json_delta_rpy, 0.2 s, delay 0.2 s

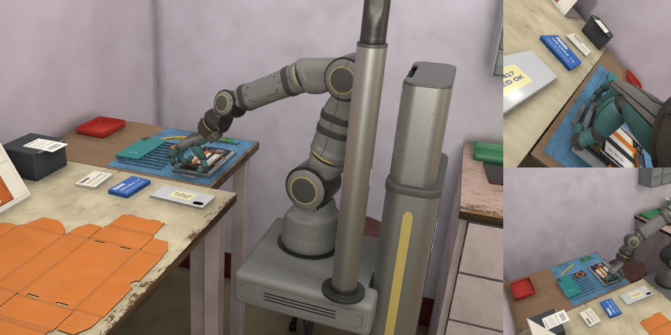R 391 -22 16, -1 4 -100, 100 1 -1, 31, tips 13 9 91, 13 69 92, 5 36 62. Base. Camera -214 1134 581, 32 -86 -39, -93 -36 3

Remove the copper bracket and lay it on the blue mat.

{"arm": {"position": {"x": 0.3, "y": -43.2, "z": 1.5}, "rotation": {"roll": 0.0, "pitch": -0.1, "yaw": 0.5}}}
